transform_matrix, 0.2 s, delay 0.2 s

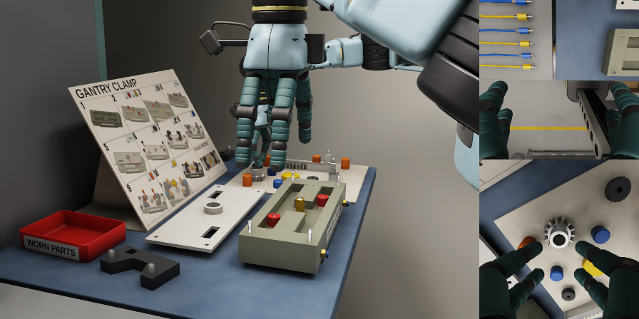R 534 -267 57, -8 4 -100, -42 -91 0, 36, tips 18 -26 131, 19 26 131, -19 26 131, -19 -26 131. L 342 300 238, 0 0 -100, 0 -100 0, 112, tips 19 66 131, 19 -66 131, -19 -66 131, -19 66 131. Base. Camera 200 834 370, 32 -91 -26, -94 -33 0
right matrix: 0.904 -0.420 -0.082 0.534 -0.419 -0.907 0.038 -0.267 -0.090 -0.001 -0.996 0.057; gripper: 0.036; thumb: 0.018 -0.026 0.131; index: 0.019 0.026 0.131; middle: -0.019 0.026 0.131; ring: -0.019 -0.026 0.131
left matrix: 1.000 0.001 -0.001 0.342 0.001 -1.000 -0.001 0.300 -0.001 0.001 -1.000 0.238; gripper: 0.112; thumb: 0.019 0.066 0.131; index: 0.019 -0.066 0.131; middle: -0.019 -0.066 0.131; ring: -0.019 0.066 0.131
base: 0.000 0.000 0.000

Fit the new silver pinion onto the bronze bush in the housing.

right matrix: 0.904 -0.420 -0.079 0.534 -0.419 -0.907 0.040 -0.267 -0.088 -0.003 -0.996 0.031; gripper: 0.026; thumb: 0.018 -0.021 0.131; index: 0.019 0.021 0.131; middle: -0.019 0.021 0.131; ring: -0.019 -0.021 0.131
left matrix: 1.000 0.001 0.000 0.342 0.001 -1.000 0.000 0.300 0.000 0.000 -1.000 0.238
